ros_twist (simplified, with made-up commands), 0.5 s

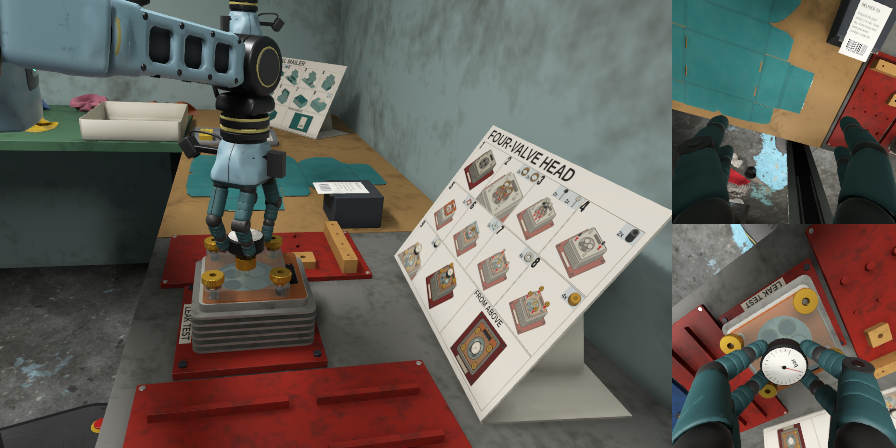R 347 -371 942, 0 0 -100, 73 69 0, 32, tips 19 -24 131, 19 24 131, -19 25 131, -19 -24 131. L 518 134 1090, 0 0 -100, 0 -100 0, 112, tips 19 66 131, 19 -66 131, -19 -66 131, -19 66 131. Base. Camera 155 -934 1213, 47 80 -38, 87 -48 7

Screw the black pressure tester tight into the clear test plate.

right_twist: {linear: {x: -0.001, y: 0.000, z: -0.001}, angular: {x: 0.00, y: 0.00, z: 1.54}}
right_gripper: {position: 0.041}
right_thumb: {thumb_x: 0.001, thumb_y: -0.020, thumb_z: 0.003}
right_index: {index_x: 0.000, index_y: 0.027, index_z: 0.004}
right_middle: {middle_x: 0.000, middle_y: 0.028, middle_z: 0.004}
right_ring: {ring_x: 0.000, ring_y: -0.026, ring_z: 0.004}
left_twist: {linear: {x: 0.000, y: 0.000, z: 0.000}, angular: {x: 0.00, y: 0.00, z: 0.00}}
left_gripper: {position: 0.112}
left_thumb: {thumb_x: 0.000, thumb_y: 0.000, thumb_z: 0.000}
left_index: {index_x: 0.000, index_y: 0.000, index_z: 0.000}
left_middle: {middle_x: 0.000, middle_y: 0.000, middle_z: 0.000}
left_ring: {ring_x: 0.000, ring_y: 0.000, ring_z: 0.000}
cmd_vel: {linear: {x: 0.000, y: 0.000}, angular: {z: 0.000}}
